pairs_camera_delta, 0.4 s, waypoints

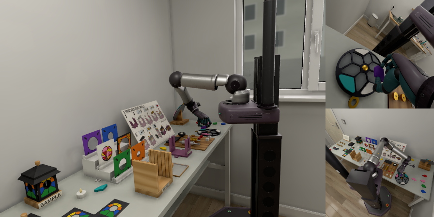R 315 145 1547, 11 99 10, 75 -2 -66, 20, tips 17 22 107, 17 69 108, 6 45 63, -10 43 56, -22 42 51. Base. Camera 485, -6 -98 -18

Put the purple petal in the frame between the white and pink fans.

position x=+2 y=+23 z=+4 rotation rx=-0.3 ry=-9.0 rz=-2.5 grip=-15 thumb thumb_x=+0 thumb_y=+5 thumb_z=-1 index index_x=+1 index_y=-7 index_z=-2 middle middle_x=+0 middle_y=-1 middle_z=+0 ring ring_x=+0 ring_y=+0 ring_z=+0 little little_x=+1 little_y=+0 little_z=+0 | base forward=+0 left=+0 turn_left=+0.0
